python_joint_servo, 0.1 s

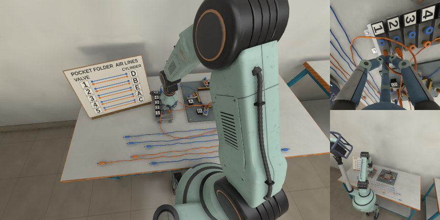R joints -19 33 114 -3 29 66, 424 149 904, 0 0 -100, 72 -70 0, 0, tips 0 -5 148, 5 4 148, -8 6 148. Torso joints 315. Base. Head -5 60. Camera 34 204 1551, 50 -4 -86, -9 -100 0
arm.servo_j([-0.331, 0.576, 1.983, -0.051, 0.504, 1.147])
arm.gripper.move(0.000)
arm.move_thumb(0.000, -0.005, 0.148)
arm.move_index(0.005, 0.004, 0.148)
arm.move_middle(-0.008, 0.006, 0.148)
torso.move(0.315)
base.move(0.000, 0.000, 0.000)
head.move(-0.087, 1.046)

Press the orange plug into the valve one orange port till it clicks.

arm.servo_j([-0.330, 0.567, 1.986, -0.045, 0.513, 1.142])
arm.move_thumb(0.000, -0.013, 0.146)
arm.move_index(0.010, 0.006, 0.145)
arm.move_middle(-0.010, 0.006, 0.145)
